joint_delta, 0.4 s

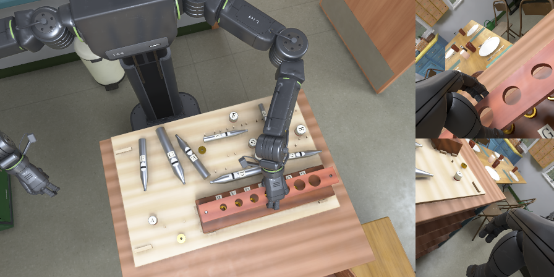R joints 69 94 -86 117 84 -38 -2, 430 -380 154, 0 0 -100, 91 42 0, 43, tips 13 11 105, 20 67 106, 5 67 105, -9 33 55, -18 33 50. L joints 80 48 -87 81 60 -54 43, 653 268 163, 1 -1 -100, -100 0 -1, 48, tips 13 -7 104, 20 -68 105, 6 -68 105, -9 -35 47, -18 -35 43. Torso joints 873. Base. Camera 753 55 1133, -32 8 -94, 27 96 -1

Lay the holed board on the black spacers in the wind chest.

R500500500500500500500501t500500500i500500500m500500500r500500500l501500499 L482493499483502518490485t503468493i499517497m499516496r500500500l500500500
